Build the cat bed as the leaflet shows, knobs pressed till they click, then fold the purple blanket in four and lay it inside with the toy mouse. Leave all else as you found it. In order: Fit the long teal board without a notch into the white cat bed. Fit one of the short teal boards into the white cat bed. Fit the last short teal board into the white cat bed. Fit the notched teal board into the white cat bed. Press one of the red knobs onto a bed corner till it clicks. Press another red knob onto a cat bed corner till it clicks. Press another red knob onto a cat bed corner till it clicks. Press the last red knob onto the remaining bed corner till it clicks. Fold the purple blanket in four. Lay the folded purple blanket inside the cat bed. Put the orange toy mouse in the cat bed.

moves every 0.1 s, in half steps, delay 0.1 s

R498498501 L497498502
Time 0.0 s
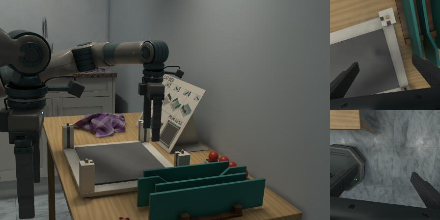C515 R442589411500600500524500403128e368511371 L494600549500600500524500403128e430545604

B503504506
B512514520
L499500506 B520526536
B525532544
B523530541
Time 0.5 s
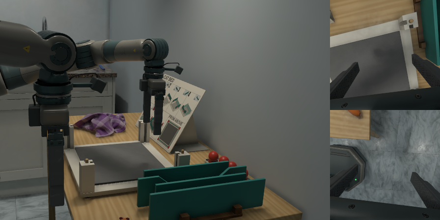C515 R454589429500600501531501405128e380511381 L494599570500600501531501405128e427545617

B516520528
hold
hold
hold
hold
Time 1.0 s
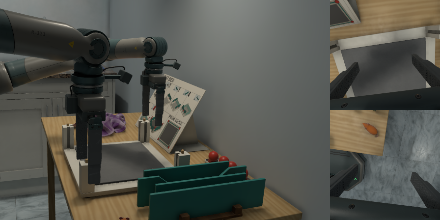C515 R462589445500600500538500407128e394511395 L493599588500600500537500407128e422545635

hold
hold
hold
hold
hold
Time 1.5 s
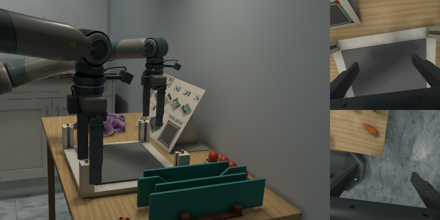C515 R463589446500600500538500407128e395511395 L493600590500600500538500407128e422545635

hold
hold
hold
hold
hold
